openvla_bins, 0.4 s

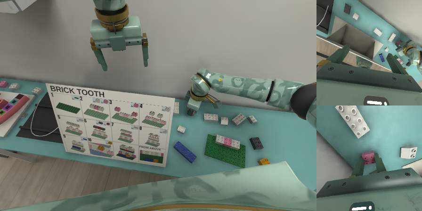R 161 23 696, 0 54 84, -44 76 -49, 30. L -98 -124 432, 0 54 84, 99 -13 8, 110. Base. Head -9 57. Camera 622, 0 -54 -84

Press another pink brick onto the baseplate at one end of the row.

149 144 80 129 123 120 1 128 128 128 128 128 128 255 128 128 128 128 128
